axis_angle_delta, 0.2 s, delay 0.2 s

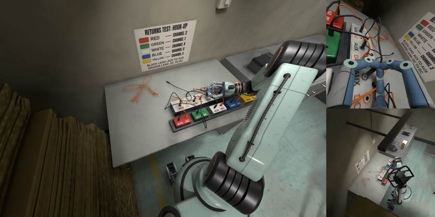R 397 -223 976, 44 85 -28, 90 -43 11, 0, tips 0 -10 134, 2 4 134, -8 3 133. Base. Camera 39 189 1503, 51 -17 -85, -31 -95 0

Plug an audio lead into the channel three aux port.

position: -0.2 -0.2 -0.2; rotation: -0.97 0.24 0.01 3.9; thumb: 0.0 0.8 -0.5; index: -0.9 -0.8 -0.8; middle: 0.9 -0.4 -0.6
base: 0.0 0.0 0.0
